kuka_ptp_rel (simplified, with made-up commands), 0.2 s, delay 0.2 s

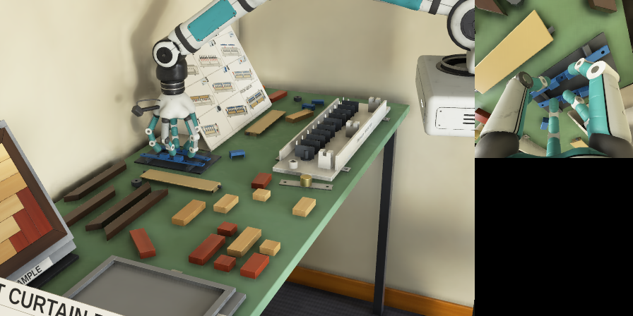R joints 5 66 59 0 54 99, 749 -65 55, 0 -1 -100, -24 -97 1, 32, tips 0 -22 147, 48 -15 147, 15 20 147, -15 20 147, -47 -16 147. Torso joints 741. Base. Camera 284 1420 688, 19 -90 -40, -98 -19 -3

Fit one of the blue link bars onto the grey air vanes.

PTP_REL {A1 0.13, A2 0.16, A3 0.03, A4 0.28, A5 -0.22, A6 -0.29}
GRIP(31.8)
SET_index({index_x 1.8, index_y -1.5, index_z -0.5})
SET_little({little_x -2.2, little_y -1.5, little_z -1.0})
